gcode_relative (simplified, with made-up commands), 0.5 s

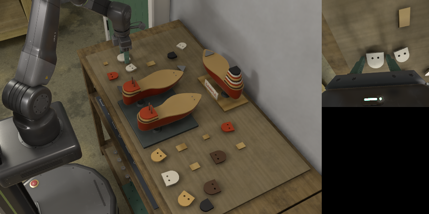R 498 240 881, 0 0 -100, -11 -99 0, 63. Base. Camera 106 -909 1919, 29 59 -76, 90 -44 0

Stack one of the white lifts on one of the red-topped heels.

G91 G1 X0.2 Y-0.1 Z4.1 A0.0 B0.0 C0.0 S38.0
